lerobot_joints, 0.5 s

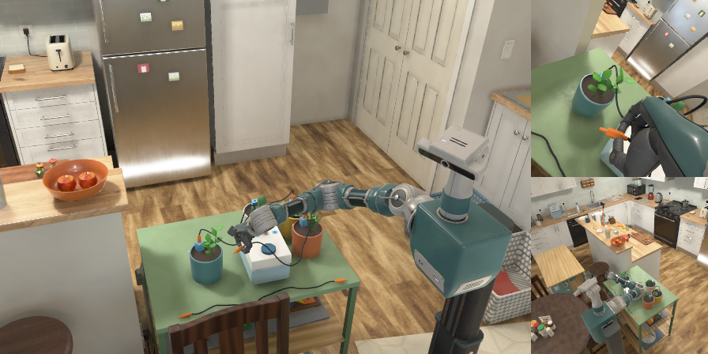R joints 32 61 -29 101 29 -105 98, 525 -450 210, 4 1 -100, 15 -99 0, 0, tips 18 36 106, 19 56 108, 6 45 62, -10 43 55, -22 42 50. Torso joints 845. Base. Camera 953 841 1374, -31 -79 -54, -93 36 2
{"j1.pos": 32.4, "j2.pos": 61.2, "j3.pos": -28.9, "j4.pos": 101.4, "j5.pos": 29.2, "j6.pos": -105.3, "j7.pos": 97.6, "grip.pos": 0, "thumb_x.pos": 18.1, "thumb_y.pos": 35.5, "thumb_z.pos": 105.9, "index_x.pos": 18.6, "index_y.pos": 55.8, "index_z.pos": 108.1, "middle_x.pos": 6.5, "middle_y.pos": 45.3, "middle_z.pos": 62.1, "ring_x.pos": -10.3, "ring_y.pos": 43.4, "ring_z.pos": 55.2, "little_x.pos": -22.1, "little_y.pos": 42.4, "little_z.pos": 50.4, "t1.pos": 844.6, "forward.pos": 0.0, "left.pos": 0.0, "turn_left.pos": 0.0}

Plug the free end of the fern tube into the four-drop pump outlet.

{"j1.pos": 43.0, "j2.pos": 64.6, "j3.pos": -34.4, "j4.pos": 95.2, "j5.pos": 31.2, "j6.pos": -112.0, "j7.pos": 72.6, "grip.pos": 0, "thumb_x.pos": 19.1, "thumb_y.pos": 49.5, "thumb_z.pos": 97.9, "index_x.pos": 22.1, "index_y.pos": 39.3, "index_z.pos": 98.7, "middle_x.pos": 6.5, "middle_y.pos": 45.7, "middle_z.pos": 61.0, "ring_x.pos": -10.2, "ring_y.pos": 43.7, "ring_z.pos": 55.1, "little_x.pos": -21.9, "little_y.pos": 42.8, "little_z.pos": 49.4, "t1.pos": 844.6, "forward.pos": 0.0, "left.pos": 0.0, "turn_left.pos": 0.0}
